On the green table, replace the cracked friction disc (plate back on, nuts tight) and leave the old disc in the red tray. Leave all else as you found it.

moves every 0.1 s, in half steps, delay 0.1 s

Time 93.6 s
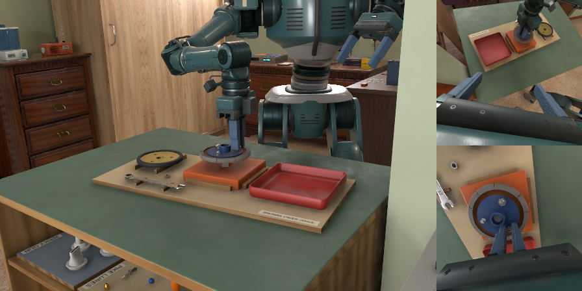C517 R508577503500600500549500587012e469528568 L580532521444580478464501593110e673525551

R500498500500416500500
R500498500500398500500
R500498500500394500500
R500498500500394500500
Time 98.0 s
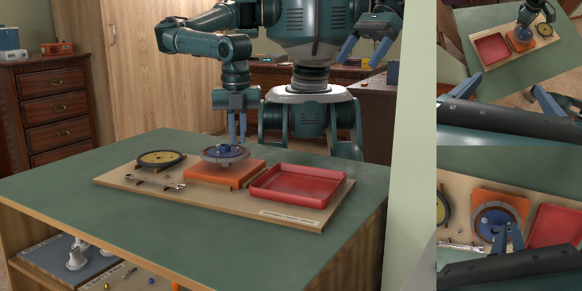C517 R507573503500600499600500491012e465513566 L580532521444580478464501593110e673525551

R442498509500548500500
R424500513500564500500
R409500515500574500500
R403500516500580500500
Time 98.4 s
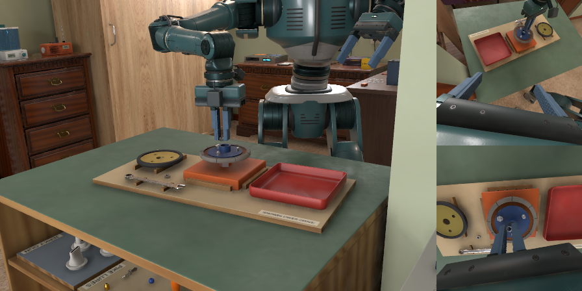C517 R496572505500600500591500459012e459512571 L580532521444580478464500593110e673525551

R407508516500584500500
R416518515503584501500
R436536510503582501500
R457556507500582500500
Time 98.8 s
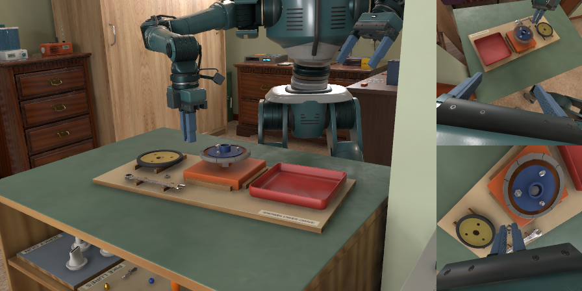C517 R476574509500600500550500414012e453512580 L580532521444580478464501593110e673525551

R479572503498574501500
R491574501498562501500
R500560500500542500500e509516492
R500542500500526500500
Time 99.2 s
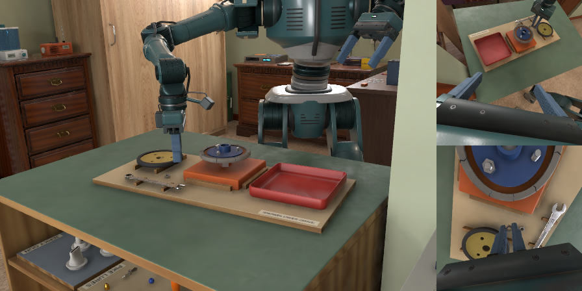C517 R470588510500600500498500400012e453517581 L580532521444580478464501593110e673525551

R499522498500512500500
R500512500500504500500
hold
hold
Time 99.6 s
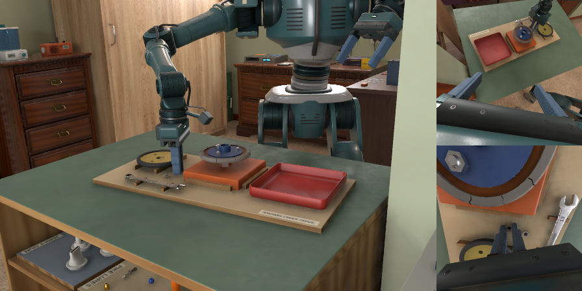C517 R470594509500600500486500401012e454519580 L580532521444580478464501593110e673525551

R501502502500500500510
R501502502500500500508
hold
hold
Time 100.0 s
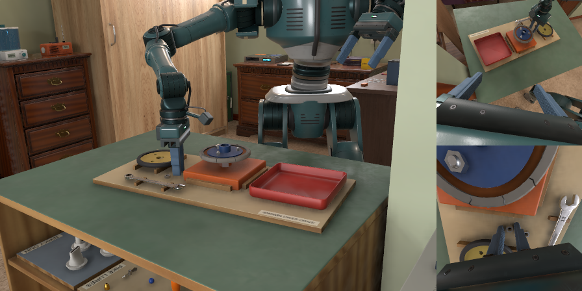C517 R470594510500600500485500401022e454519580 L580532521444580478464501593110e673525551

R500496500
R500488500500502500500
R500470500500510500500
R500448500500522500500
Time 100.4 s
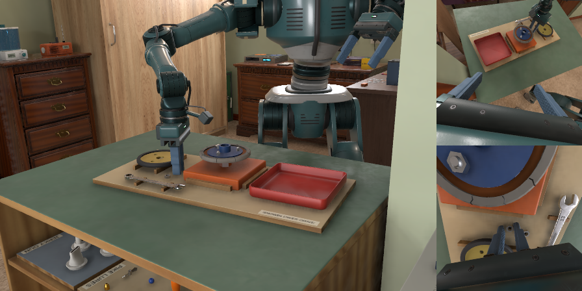C517 R470593510500600500485500401020e454519581 L580532521444580478464500593110e673525551

R506430499500538500500
R516420500502552499500
R535428500502560499500
R561446501500566500500
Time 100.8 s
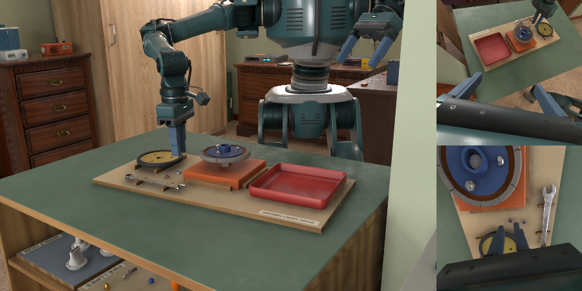C517 R472579510500600500459500409020e452514582 L580532521444580478464501593110e673525551

R581470503500564500500
R589486501502558499500
R579496500502548499500
R557498501500534500500
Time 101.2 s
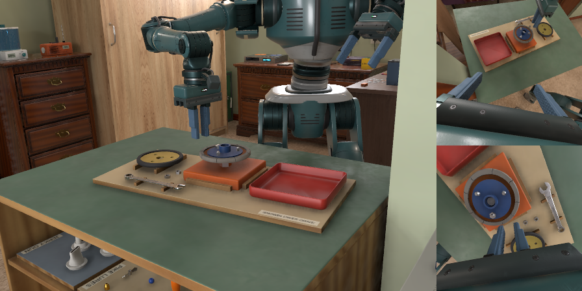C517 R487571510500600500423500436020e455513578 L580532521444580478464501593110e673525551

R532498502500520500500
hold
R502500499
hold
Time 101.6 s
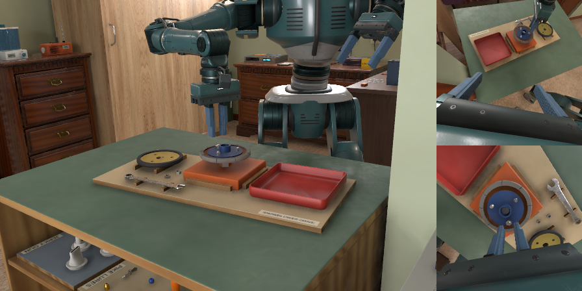C517 R495571510500600500413500451020e457514575 L580532521444580478464501593110e673525551

hold
hold
R501524502500498500497
R501544502500498500497
R501540502
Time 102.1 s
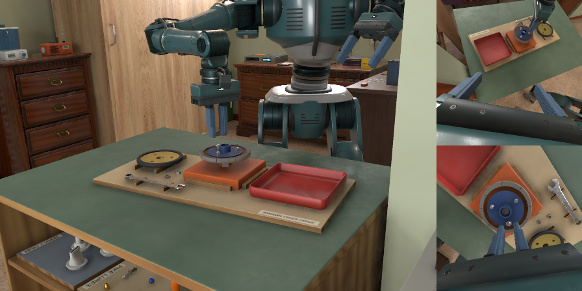C517 R496573510500600500413500450017e457515575 L580532521444580478464501593110e673525551

R500524500
R500512500
R500504500
hold
